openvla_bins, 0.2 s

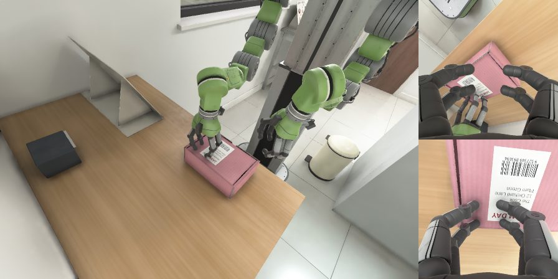R -21 29 699, -11 71 69, 81 47 -35, 26, tips 18 -21 146, 18 21 146, -18 27 147, -18 -23 147. L 186 22 636, -30 59 74, 9 80 -60, 39, tips 18 28 131, 18 -28 131, -18 -28 130, -18 28 131. Base. Camera 619, 11 -69 -72

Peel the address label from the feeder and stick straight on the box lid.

128 128 128 128 128 128 52 128 128 128 128 128 128 128 126 128 128 129 128 142 131 116 102 155 158 80 128 128 128 128 128 128 128 128 128 128 128 128 128 128 128
